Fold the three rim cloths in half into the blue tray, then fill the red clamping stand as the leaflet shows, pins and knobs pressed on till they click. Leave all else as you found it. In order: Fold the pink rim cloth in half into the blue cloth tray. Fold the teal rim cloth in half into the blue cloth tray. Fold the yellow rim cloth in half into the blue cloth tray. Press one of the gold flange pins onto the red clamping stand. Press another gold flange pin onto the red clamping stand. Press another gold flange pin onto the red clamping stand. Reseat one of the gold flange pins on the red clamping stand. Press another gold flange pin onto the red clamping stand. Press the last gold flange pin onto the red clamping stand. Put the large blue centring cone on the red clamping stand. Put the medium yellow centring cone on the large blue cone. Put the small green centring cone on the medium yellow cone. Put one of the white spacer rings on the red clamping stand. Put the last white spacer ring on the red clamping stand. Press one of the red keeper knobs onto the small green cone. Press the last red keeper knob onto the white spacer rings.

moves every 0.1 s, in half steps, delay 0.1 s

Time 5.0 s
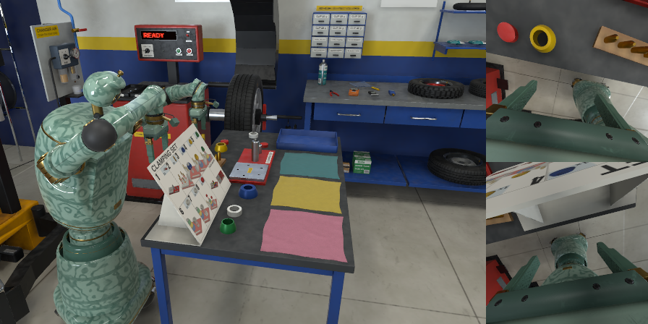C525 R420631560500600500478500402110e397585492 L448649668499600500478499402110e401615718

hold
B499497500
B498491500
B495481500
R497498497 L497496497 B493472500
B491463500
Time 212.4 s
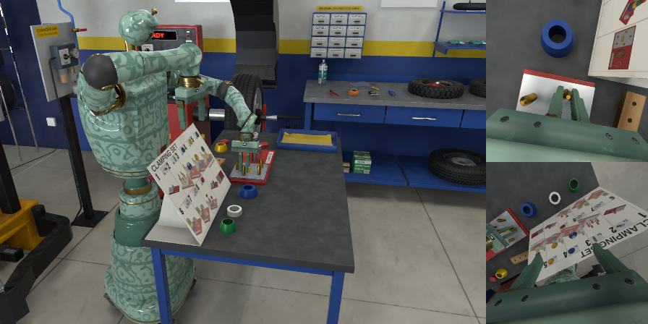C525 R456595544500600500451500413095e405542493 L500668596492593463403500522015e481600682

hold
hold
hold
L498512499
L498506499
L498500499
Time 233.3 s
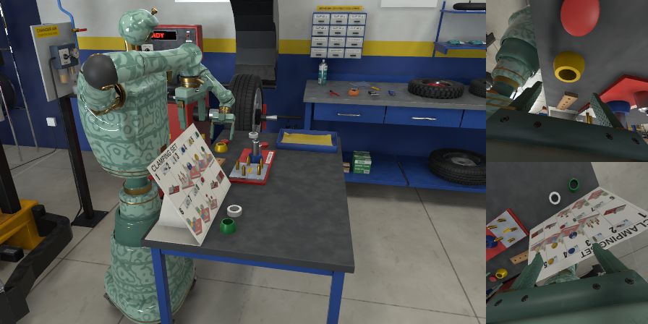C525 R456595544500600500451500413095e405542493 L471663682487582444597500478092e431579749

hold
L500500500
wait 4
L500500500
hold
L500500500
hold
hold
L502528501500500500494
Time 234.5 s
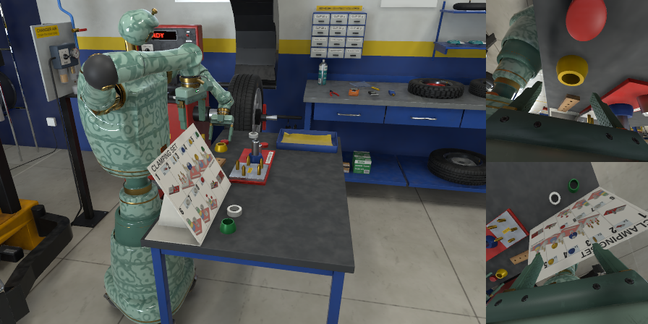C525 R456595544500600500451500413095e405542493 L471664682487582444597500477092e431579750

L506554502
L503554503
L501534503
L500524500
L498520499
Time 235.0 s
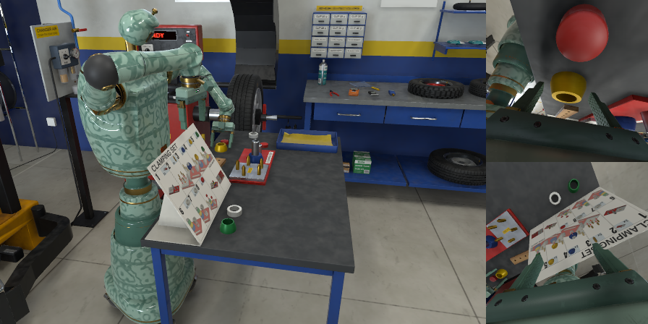C525 R457595544500600500451500413095e405542493 L472674683486582444597500477086e436582747

L500514500
hold
L499502502501500498460
L499502502501500498460
L500502500501500498460
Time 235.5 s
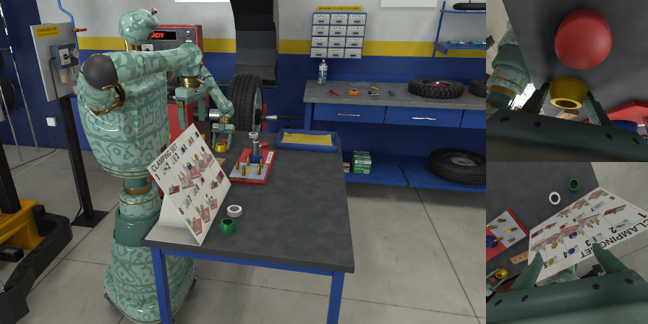C525 R456595544500600500451500413095e405542493 L472676683487582444597500477063e438582747

L500502500501500498490
L500502500501500498490
L500502500500500500490
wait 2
L500486500
L500468500
L504436495
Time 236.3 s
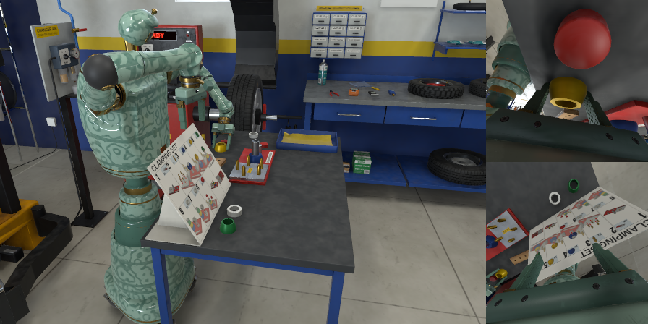C525 R456595544500600500451500413095e405542493 L471676683486582444597501477064e437582747

L508412490
L524412473
L541426454
L552434444
L553436442e552490480
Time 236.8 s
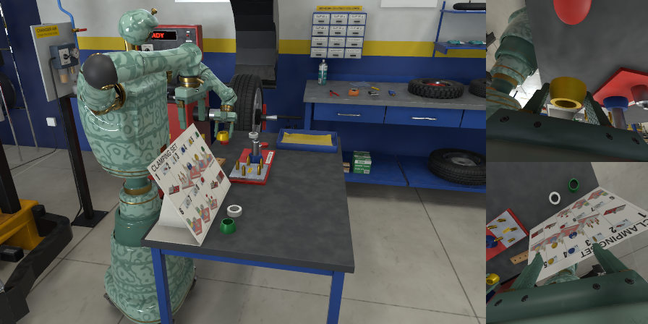C525 R456594544500600500451500413095e405542493 L476658678486582444597501477064e434579748

L552448444
L553462446
L551472446
L553472446
L553472446
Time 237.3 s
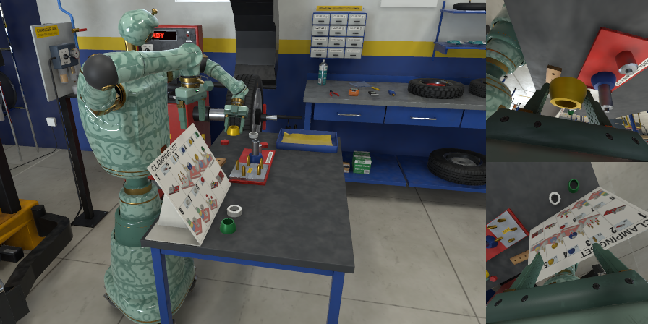C525 R457595544500600500451500413095e405542493 L490647663486582444597501477064e449577741

L553472446
L556482445
L558492444
L561500443
L558500444
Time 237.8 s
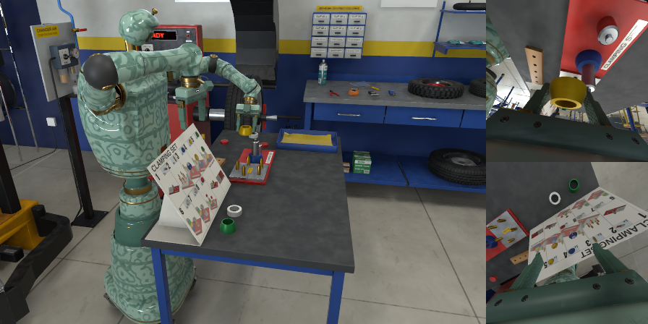C525 R457595544500600500451500413095e405542493 L505642649486582444597501477064e464576728

L543500460
L522500479
L507500494
hold
hold
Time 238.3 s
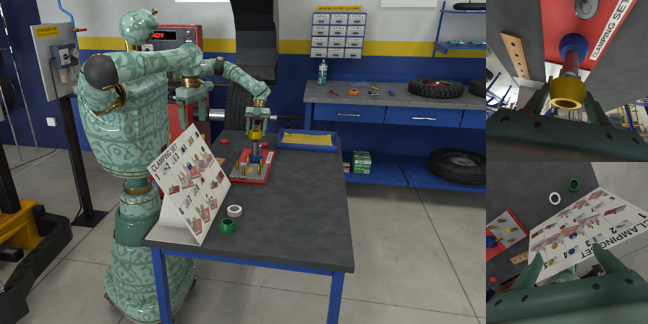C525 R457595544500600500451500413095e405542493 L514643640486582444597501477064e472577718

hold
hold
hold
L497496503
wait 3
L499508502
L497518501e501502498
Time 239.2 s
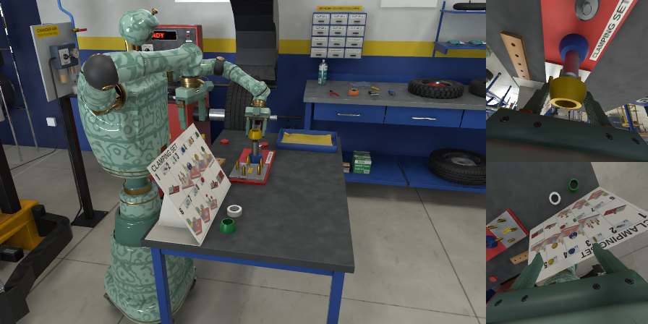C525 R457595544500600500451500413095e405542493 L514643640487582444597500477064e472577719

L497522501
L500518500
L499516502
L497518501
L498532499
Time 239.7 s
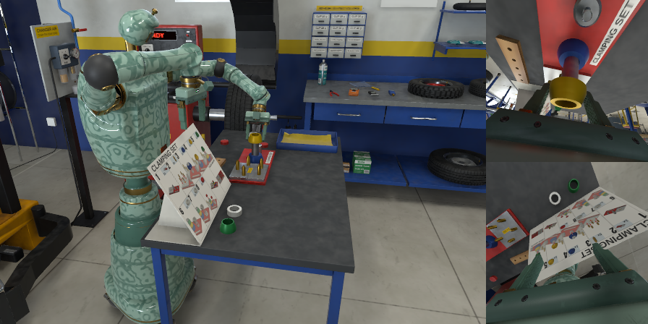C525 R457595544500600500451500413095e405542493 L514649640486582444597501477064e472579718

L500546500
L499554502
L499550502
L498536499
L498520499
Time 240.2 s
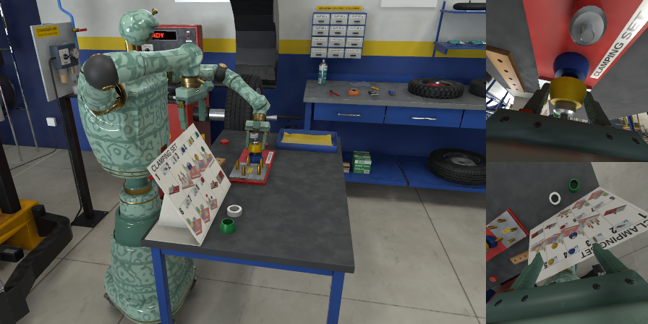C525 R457595544500600500451500413095e405542493 L514661640486582444597501477064e473586715

L499512502
L499510502
hold
L497502501
hold
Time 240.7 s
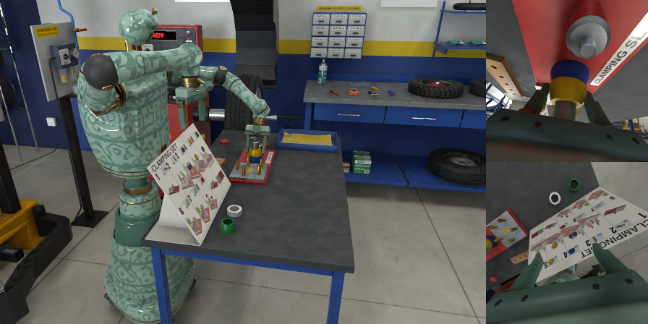C525 R456595544500600500451500413095e405542493 L514665640487582444597500477064e473588714

hold
L498500499
L498500499500500500518
hold
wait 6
R515514485500514500500 L500480506
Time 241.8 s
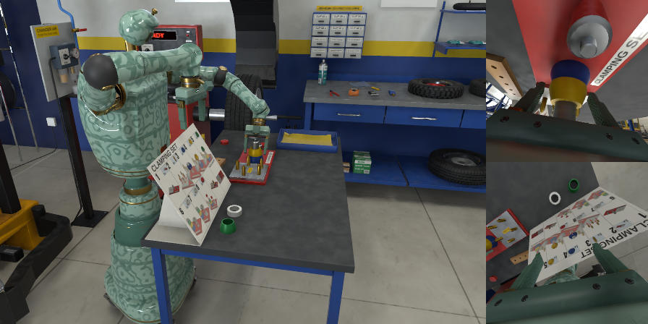C525 R457595544500600500451500413095e405542493 L514665640487582444597500477082e473588714

R532530470500528500500 L502460512
R540538462500534500500 L503450514
R538538462498532499497 L502452516
R535542463498532499500 L500464522
R533546464499534497500 L497476527500500500500
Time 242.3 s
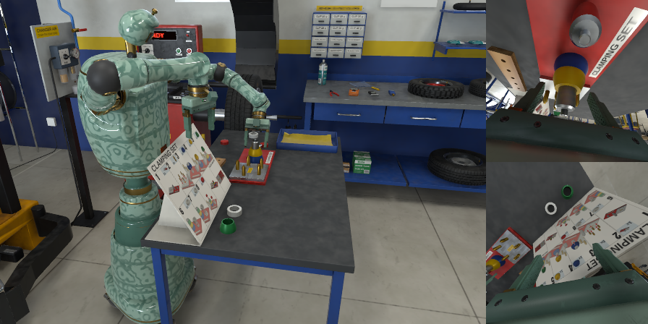C525 R464602537499600500434500425092e408546492 L515656643487582444597500477082e472584718

R531548463499534497500 L494484530e487484521
R530546465501534498496 L493484532
R530546465500534500500 L493484532
R530548465498534499497 L494484530
R530548465498532499500 L496486531
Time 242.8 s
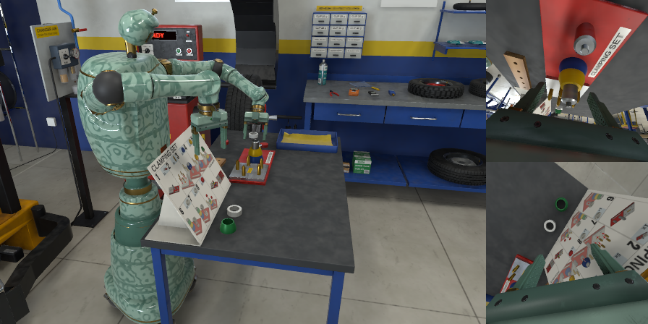C525 R473614528500600500414500449088e411552491 L513651650487582444597500477082e468580723

R528550464498532499500 L493486532
R522564464501532498500 L483492536
R515580463501532498500 L473498539
R513588460498532499500 L468502541
R514588461498532499496 L465502542
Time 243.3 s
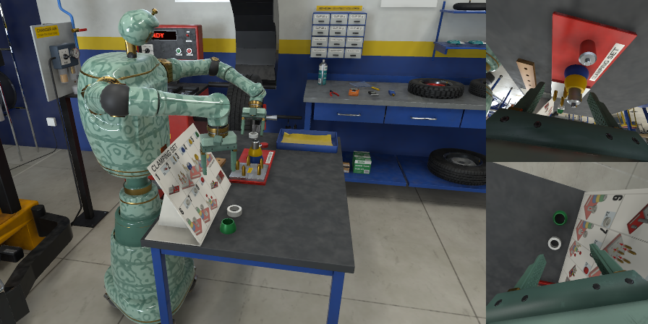C525 R480630519499600501403500476085e414561491 L510649659487582444597500477082e462579730

R514588462499532497500 L465502542
R514588462499532497500 L467502543
R513588460499532497500 L468502541
R514584462498530499500 L469502539
R507554477498520499500 L479500524
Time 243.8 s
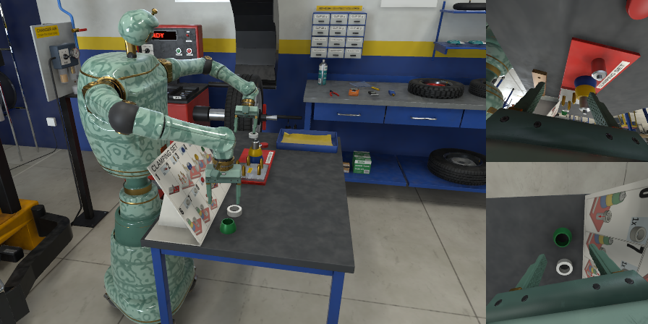C525 R484653508500600500400500505081e418574491 L502650670487582444597500477082e453579738

L492500510
hold
R500498500
hold
hold
hold
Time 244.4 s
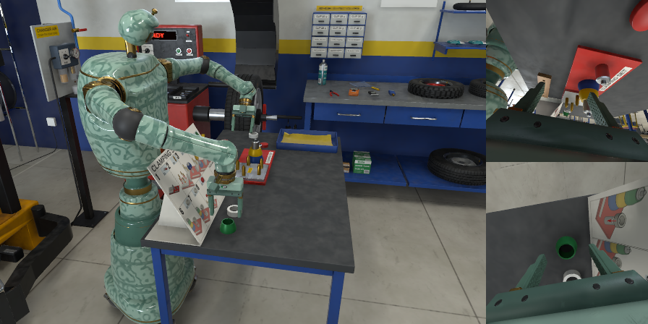C525 R485660505500600499401500514081e419577492 L499650673487582444597500477082e450579740

hold
Re507488503
Re514472508
Re515464511
Re518462514
Re519462517
